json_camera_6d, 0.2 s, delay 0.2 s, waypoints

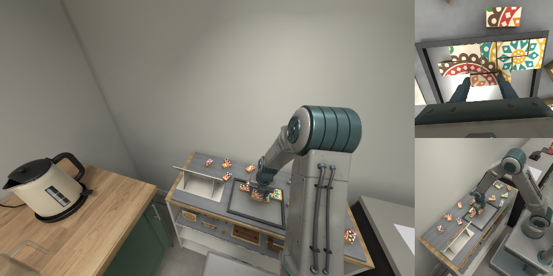R 254 287 763, 0 78 63, 95 19 -24, 58. Base. Camera 1555, 0 -78 -62
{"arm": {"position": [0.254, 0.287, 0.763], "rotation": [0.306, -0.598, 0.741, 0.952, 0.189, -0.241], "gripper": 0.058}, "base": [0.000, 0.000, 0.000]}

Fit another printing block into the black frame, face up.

{"arm": {"position": [0.254, 0.286, 0.763], "rotation": [0.306, -0.597, 0.741, 0.952, 0.189, -0.241], "gripper": 0.066}, "base": [0.000, 0.000, 0.000]}
